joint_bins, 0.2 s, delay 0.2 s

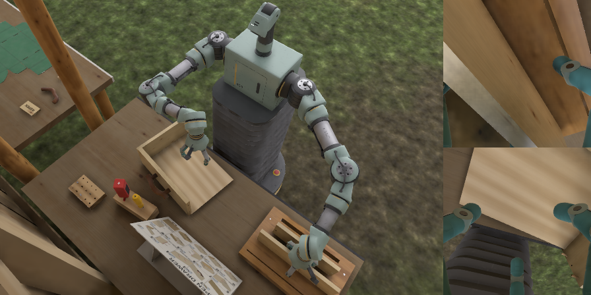R joints 81 14 -74 106 132 -131 -120, 437 -2 963, 2 2 -100, -21 -98 -2, 90, tips 0 -53 146, 46 27 147, -46 26 147. L joints 90 60 -110 58 -105 87 -29, 516 570 852, 0 0 -100, 100 0 0, 89, tips 0 53 147, 46 -26 147, -46 -26 146. Torso joints 353. Base. Camera 914 486 2141, -41 -31 -86, -63 78 2

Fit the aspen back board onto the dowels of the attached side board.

128 128 128 128 128 128 128 162 128 128 128 128 128 128 128 128 128 126 126 129 125 129 126 127 161 128 128 128 128 128 128 128 128 128 128 128 128 128
